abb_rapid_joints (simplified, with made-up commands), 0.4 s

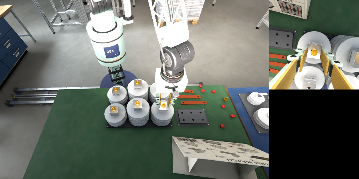R joints -12 43 105 0 32 32, 779 156 197, 0 0 -100, -34 -94 0, 42. Torso joints 202. Base. Camera 1078 -78 852, -56 14 -82, 32 94 -6
MoveAbsJ [-11.8,42.8,104.8,-0.1,32.4,31.5], v10, fine, tool0;
g_MoveTo 41.8;
Set_torso [202.3];
Set_base [0.0,0.0,0.0];

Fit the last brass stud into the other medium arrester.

MoveAbsJ [-15.4,40.6,101.5,-0.1,37.9,35.1], v200, fine, tool0;
Set_base [0.0,0.1,0.0];
